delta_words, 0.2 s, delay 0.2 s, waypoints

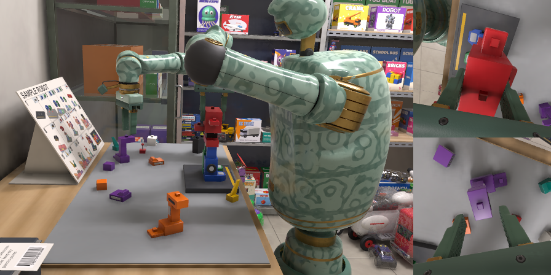R -245 291 1195, 0 100 1, -58 -1 82, 49. L 27 208 1044, 0 100 0, -100 0 -9, 46. Base. Camera 416, 1 25 97, 100 -5 0

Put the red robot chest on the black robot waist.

R up 1 close 1 L up 2 near 1 tipaway 0 close 10 B500500500
